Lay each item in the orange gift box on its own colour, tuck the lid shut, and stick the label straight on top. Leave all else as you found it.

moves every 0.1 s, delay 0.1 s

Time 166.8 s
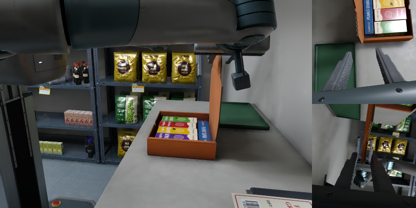C517 R540514398514531594401499515030e446493320 L547533456497589455400500506053e501502551

hold
hold
hold
R498498501500500499470
hold
hold
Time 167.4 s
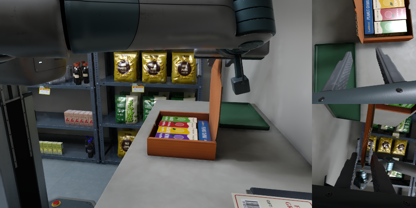C517 R540514398514531594401500515010e446494320 L547533456497589455400500506053e501502551

R499499501
hold
R499499501500500499500
R498499501499500496500
R496499501498500486500
R494500502496500475500
R491501502494500464500
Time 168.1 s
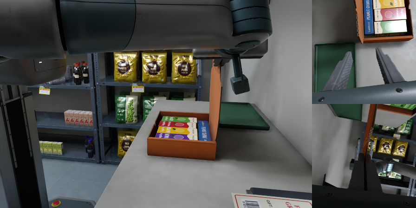C517 R540514398517531594402510515002e443495317 L547534456497589455400500506053e501502551

R490503502493500456500
R491504502492500451500
R492505502492500449500
R493507502492500449500e475535493
R494507502492500449500
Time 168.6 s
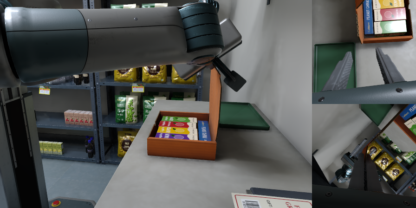C517 R536516399536522591430571511002e429507311 L547533456497589455400500506053e501502551

R495508502492500449500
R496508502492500449500
R498508502492500449500
R500508501492500450500
R501507501493501454500
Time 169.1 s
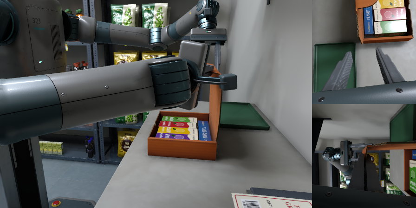C517 R534520399544500590500600500002e423528314 L547533456497589455400500506053e501502551

R501506500494501460500
hold
R500498501499502494500
R499494502502501515500
R498491502505501531500
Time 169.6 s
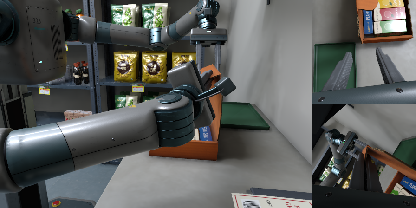C517 R535523399542488590537593495002e423537319 L547534456497589455400500506053e501502551

R498489502506501541500
R498488501507500546500
R500488501507500547500
R501489501507500544500
R501491500505500535500
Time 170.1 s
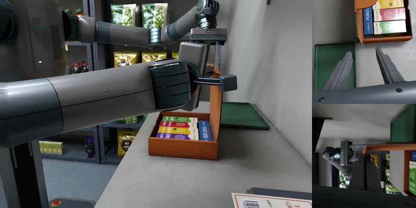C517 R535519399544508589473596504002e425515311 L547533456497589455400500506053e501502551

R500494501504500524500
R499496501502500513500
hold
hold
R499498501
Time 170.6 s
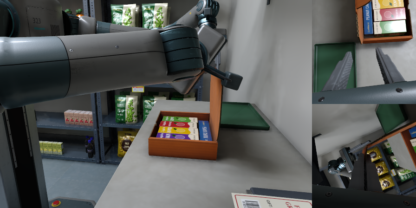C517 R535517399540517590446584508002e427509310 L547533456497589455400500506053e501502551

hold
R499498501500500500528 L499499501500500500477
R499498500 L500500498500502500500
R498498498 L501501494500503500500
R495497493 L502503488499505500500
R492496486500500501500 L502505482499505500500
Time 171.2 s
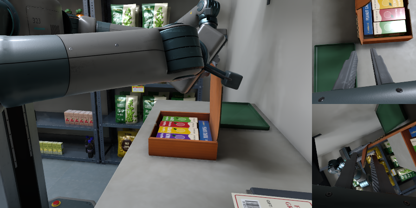C517 R535517399540517590446584508030e427509310 L547534455496589455400500508030e501502550

R487494478 L500505478500505500500
R485492471498499499500 L498505477
R487494470492497494500 L498503483500502499500
R492496471485494487500 L497502489
R499499476476489478500 L498500496
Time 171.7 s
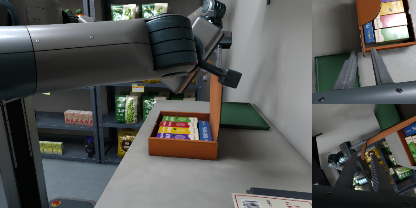C517 R530515387539520590449586503030e421506307 L548536446494589455401500515030e503502541

R504503479470485472500e517484505
R508505481466481468500e525484509
R509506481465479467500
R509506481465476467500 L499499501
R508506481466473468500
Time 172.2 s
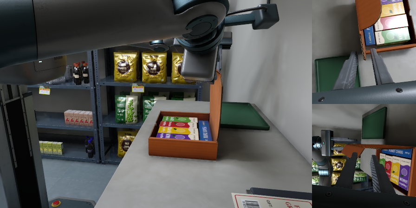C517 R533517377531546583496588453030e429499310 L548536445494589455401500515030e503502541

R506509483467470469500
R504513487468467471500
R502517491469465473500
R500520494470463475500
R498523496472461477500
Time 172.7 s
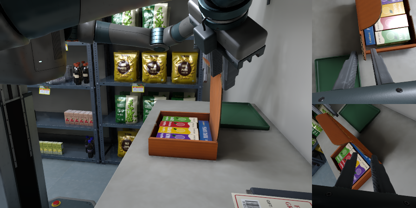C517 R536523370521571567559545433030e439495315 L548537445494589455401500515030e503502541

R497523497473459479500
R499522501477460482500
R502519506481464486500e524496518
R504516513487473491500e524496518
R505511519492481495500
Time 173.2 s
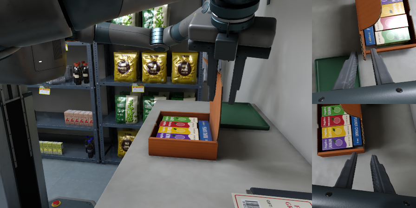C517 R536533370510587548596504473030e448493321 L548537445494589455401500515030e503502541

R505507522497489498500
R503505521499495499500
R502503517
R500501512
R500500507
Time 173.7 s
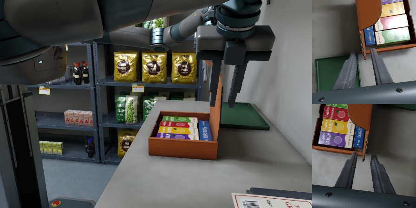C517 R538536378506589545599500486030e453494325 L548536445494589455401500515030e503502541

hold
hold
hold
R499498501500500500470 L499499501500500500470
hold
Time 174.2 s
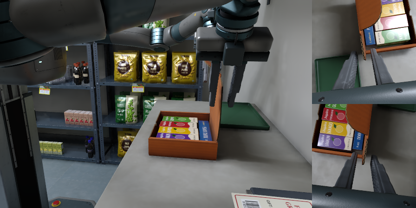C517 R538537379507589545599500486015e453494326 L548536445494589455401500515018e503502541

hold
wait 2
L498499501500499500500
L497499501500496500500
L495499501500487500500
L493499500500477500500
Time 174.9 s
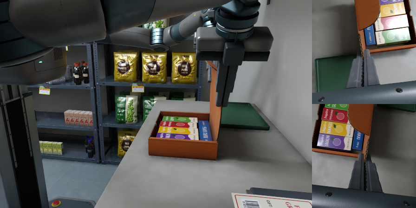C517 R538537379507589545599500485002e453494326 L548536445495589455401500513002e503502541

L491499500500467500500
L490499499500460501500
L489499497500456501500
L489499496500455501500
L490499495500455501500
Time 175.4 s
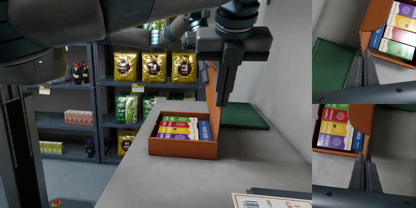C517 R538537379507589545599499486002e453494325 L544536444520589459410500457002e502503547

L491499493500455501500e506498470
L492499492501454501500e507498460
L493499492501454501500
R498499501500501500500 L495499491500454501500e506490450
R497499502500504500500 L496499491500455501500e505474452
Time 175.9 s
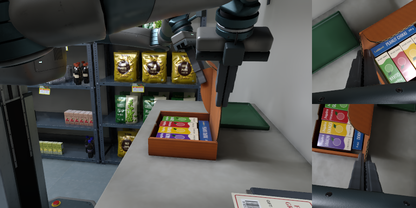C517 R538536379507589545599500485002e453494326 L541536441542589481459500409002e504501532

R495499503500513500500 L497499491500455501500e505455452
R493499504500523500500 L498499491500456501500
R492499505499533500500 L499499493500461500500e498451455
R491499506500540500500 L500499495500470501500e495451465
R491499508500544500500 L500499499500488501500e496457485
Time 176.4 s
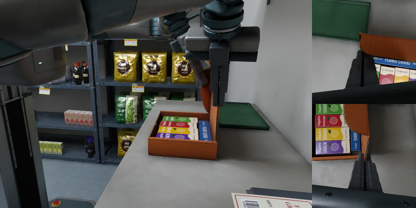C517 R536536379520589541590500456002e444494319 L540536436545589510523500403002e505481513

R491499509500545500500 L499499504500505501500
R492499510500545501500 L499499508500522501500
R494499511500545501500 L499499510500534501500
R495499512500546501500 L500499512500541501500
R496499512500546501500 L501499512500544501500e500514554
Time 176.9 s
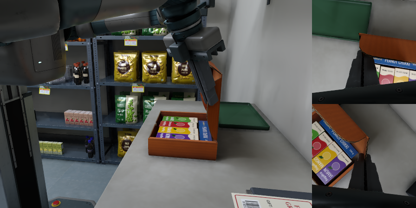C517 R533536383542589518540500408002e442492317 L540536438546589501502500400002e505477525

R497499512500546501500 L502499512500544501500e498516551
R499499512500545500500 L503499511500542501500e496514546
R500499512500545500500 L502499508500533500500e496510533
R501499511500544500500 L501500506500523500500e497508521
R502499509500538500500 L501499503500513500500e498503511
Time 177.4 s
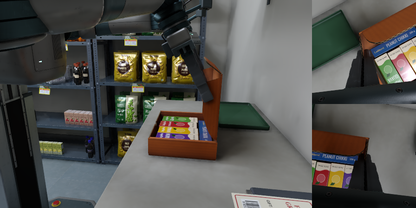C517 R533536387544589487471500404002e457489329 L541536442538589474444500417002e503481544

R502499507500529500500e528494530 L500499502
R500499504500513500500e511488513 Le500499500
R498499500500496500500e497487497
R496499496500477500500
R495499493500465500500
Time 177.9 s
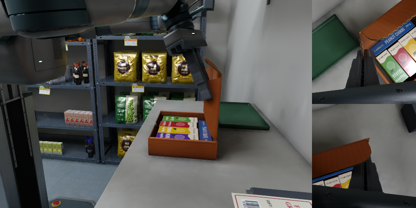C517 R533536389539589476448500414002e460485333 L541536442536589471438500422002e503481546

R496499491500458500500e466511466
R497499491500456501500e465512468
R498499491500457500500
R499499492500459500500
R499499493500468500500
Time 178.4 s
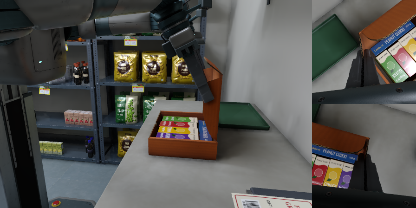C517 R533536385545589505511500401002e445489318 L542536442536589471438500422002e503481546

R500499496500477500500
R499499498500488500500
R499499500
hold
hold
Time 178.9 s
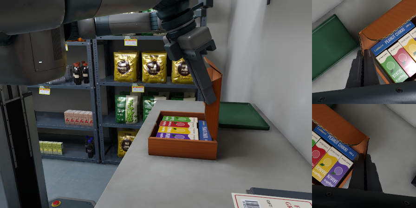C517 R533536383543589517537500407002e441490316 L542536442536589471438500422002e503481546

R498499500500500500534 L498499501500500501534
R496498499500499500500 L497499503
R491496496500498500500 L493497507500502501500
R486494493500497501500 L489495514500503501500
R482492486503500503500 L486492521498501504500
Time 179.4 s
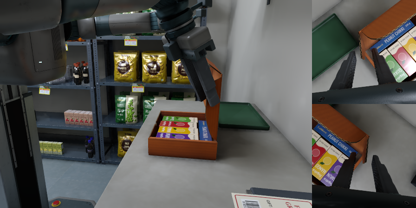C517 R531536382542589518538500408036e439490315 L540536444535589471437500422036e502481548

R481491479506505507500 L488491528496495508500
R488492471512515513500 L497493534493485516500
R497494466516526519500 L508495536491474523500
R507496465519535525500 L517496533490465530500
R513496470519541529500e524492515 L522496526490459534500e499506503
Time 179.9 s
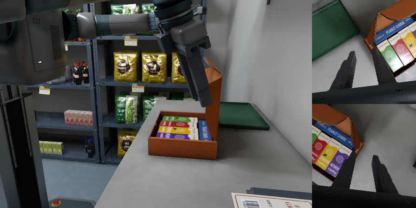C517 R526533372533592523523516404036e434489312 L538533455525592469450484415036e499482558

R518495484517544532500 L523495512493455535500e505502484
R521494498514545533500 L522494497496455535500
R523494512510542531500 L518494483499458533500
R523494520507537528500 L516495475500464529500
R518495520504527521500 L511496477501473522500
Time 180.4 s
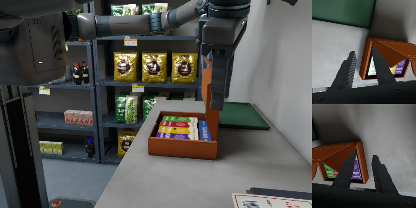C517 R536531367504593536443531424036e453485325 L549531457493593465533469411036e503483546

R511496515503518514500 L506496484501482514500
R504498508501510507500 L502497493501490507500
R500498504
hold
hold
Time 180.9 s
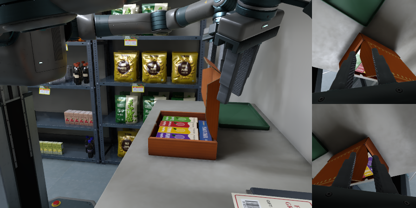C517 R540530371496592539423522440036e459483332 L552530452485592464557478421036e504482538

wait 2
R499499501
R499499504 L498499498
R499499509 L497499494
R499499517 L494499486
R499499525 L492499478500501500500
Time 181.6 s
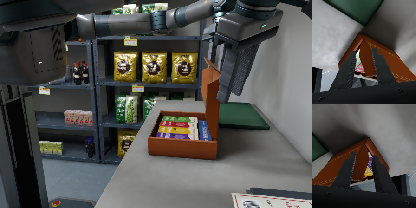C517 R540531373496592539423522440036e459484332 L551531450485592464557478421036e504482536

R495500528 L487500476500501499500
R489501524501500499500 L483501482499501498500
R483502518502499497500 L479502490497501497500
R478503512502499496500 L476503498496501497500
R476503509502499496500 L476503501496501497500
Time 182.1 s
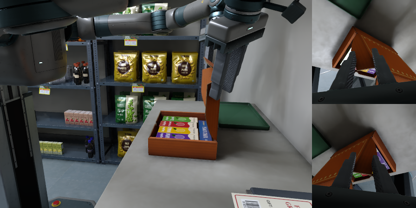C517 R536532383498592539424524440036e456486329 L545531442487592463555475420036e504483537

R479503508502499496500 L478504501497501497500
R484502509502499497500 L483504498498501498500
R490502511 L487503494
R494502512501499499500 L490502492499501499500
R495502513501499499500 L491501491498501499500
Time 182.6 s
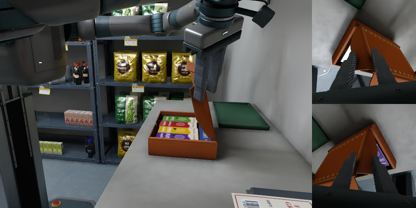C517 R529533385502591541426529440036e451488324 L538533441490591460553471420036e504485542

R494502512501499498500 L491502493
R491503510502500497500 L489504495498501498500
R488505508502499497500 L487506498497501497500
R487507506502499497500 L486507500497501497500
R486508505502498496500 L486508502496501497500
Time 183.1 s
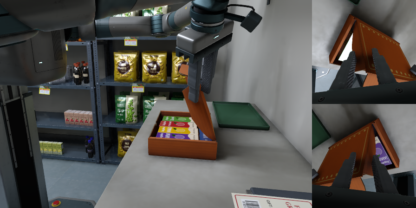C517 R526535390505590543428533439036e448490321 L534535438492590458551467420036e503487544

R487508504503498495500e485507489 L486508502496502496500
R487509504503498494500 L487509502495502495500
R487509504503498493500 L487509502495503494500
R487510504503497492500 L487510502494503494500
R488510504504496492500 L488510502494504494500
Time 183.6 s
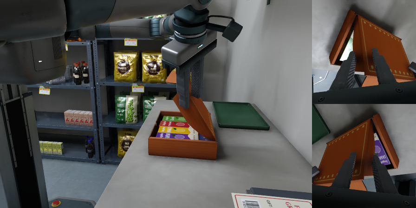C517 R521539391512588547433542439036e440493315 L528539439497588452545458421036e501491552

R488511503504495491500 L488511502494504493500
R488512503504495491500 L488512502493505492500
R488514503503495490500 L487514502493505491500
R488515503503494489500 L488515502493506491500
R488516503503494489500 L488516503494506491500
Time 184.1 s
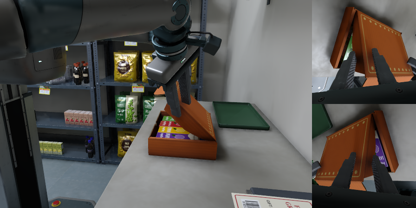C517 R516544392520583552443553437036e432498311 L523544440504583444535447423036e499496559

R489517501503493489500 L489517503494507491500
R490517500502493489500 L491517504494507490500
R491518499502493489500 L492517505494507490500
R492515500502494491500 L494515505495506491500
R494512500501495493500 L495512503497505494500
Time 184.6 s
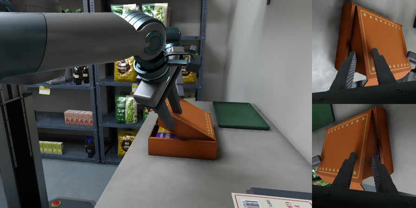C517 R512553392529576558462565434036e420504306 L519553441510576436517435426036e494506568

R496507500 L497508503498503496500
R498504500500498498500 L498504502499502498500
hold
hold
hold
